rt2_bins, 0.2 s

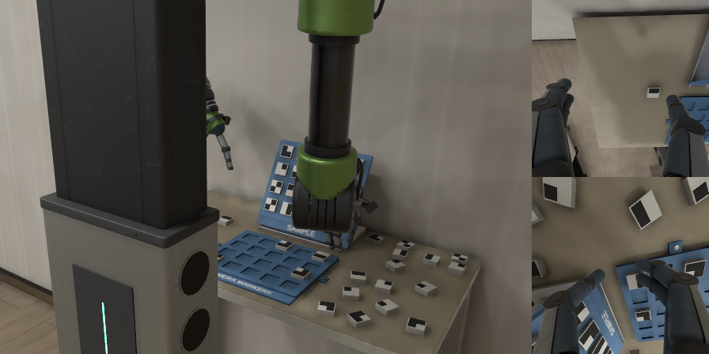R 501 -93 64, 0 1 -100, -99 15 0, 43, tips 0 -31 146, 12 30 147, -12 29 147. L 613 400 158, -1 0 -100, -13 -99 0, 126, tips 0 75 145, 12 -74 147, -12 -74 147. Base. Camera -629 -540 632, 81 49 -32, 52 -85 3

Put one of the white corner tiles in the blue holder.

0 142 96 127 127 128 104 168 128 128 128 128 128 128 128 128 128 128 128 128 128 128 128 0 128 128 128 128 128 128 128 128 128 128 128 128
